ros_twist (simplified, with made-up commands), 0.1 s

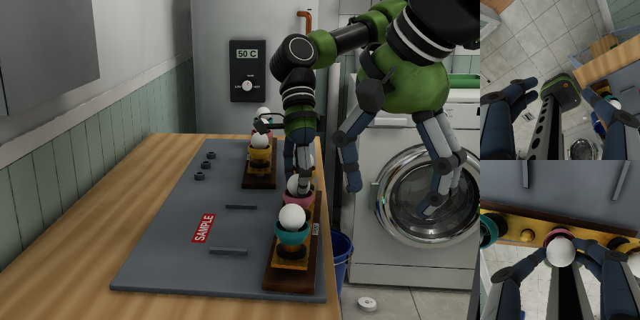R 374 110 125, -1 -1 -100, 22 -98 1, 36, tips 0 -27 145, 12 26 147, -12 27 146. L 277 485 271, 0 0 -100, 81 -59 0, 67, tips 0 43 145, 12 -42 147, -12 -41 147. Base. Camera 373 971 470, 12 -94 -33, -99 -13 -1

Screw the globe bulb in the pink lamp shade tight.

right_twist: {linear: {x: 0.000, y: 0.000, z: 0.000}, angular: {x: -0.03, y: 0.00, z: -1.75}}
right_gripper: {position: 0.021}
right_thumb: {thumb_x: 0.000, thumb_y: 0.000, thumb_z: 0.000}
right_index: {index_x: 0.000, index_y: 0.000, index_z: 0.000}
right_middle: {middle_x: 0.000, middle_y: 0.000, middle_z: 0.000}
left_twist: {linear: {x: 0.000, y: 0.000, z: 0.000}, angular: {x: 0.00, y: 0.00, z: 0.00}}
left_gripper: {position: 0.068}
left_thumb: {thumb_x: 0.000, thumb_y: 0.000, thumb_z: 0.000}
left_index: {index_x: 0.000, index_y: 0.000, index_z: 0.000}
left_middle: {middle_x: 0.000, middle_y: 0.000, middle_z: 0.000}
cmd_vel: {linear: {x: 0.000, y: 0.000}, angular: {z: 0.00}}
